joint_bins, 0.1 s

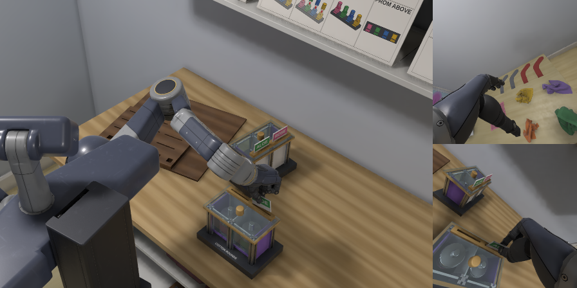R joints 97 103 81 107 -64 -94 -98, -240 -477 199, -13 -3 -99, -28 -96 6, 0, tips 15 37 125, 17 50 125, 6 45 63, -10 43 55, -22 42 51. L joints -58 79 39 76 -59 -98 0, 544 -43 258, 0 0 -100, -100 0 0, 96, tips 15 12 123, 21 -106 124, 4 -106 125, -13 -107 122, -28 -104 102. Torso joints 498. Base. Camera -668 465 1292, 39 -64 -66, -85 -53 1

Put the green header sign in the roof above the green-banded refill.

128 128 128 128 128 128 128 1 128 128 128 128 128 128 128 128 128 128 128 128 128 128 128 128 128 128 128 128 128 128 255 128 128 128 128 128 128 128 128 128 128 128 128 128 128 128 128 128 128 128
